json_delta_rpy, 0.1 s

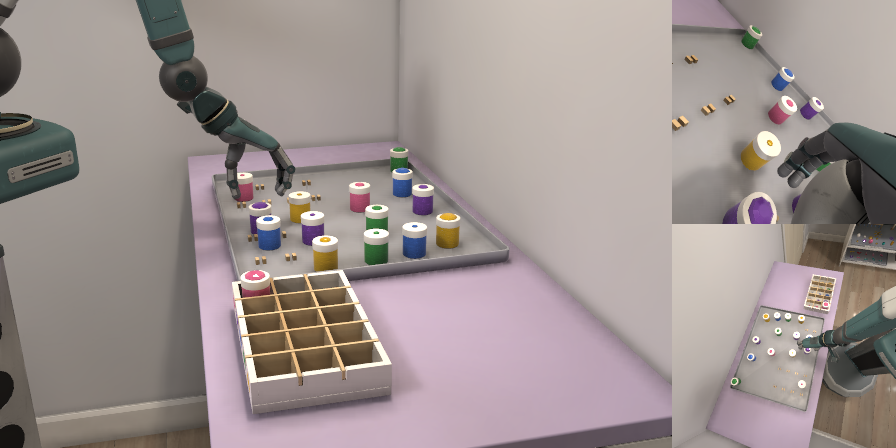R 381 -249 87, 0 0 -100, 76 -64 0, 62, tips 15 8 124, 21 85 125, 4 85 125. Base. Camera -596 -1022 504, 79 49 -37, 52 -85 -2

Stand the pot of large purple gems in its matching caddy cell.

{"arm": {"position": {"x": -0.4, "y": -0.1, "z": 0.0}, "rotation": {"roll": 0.1, "pitch": 0.2, "yaw": -0.2}}}
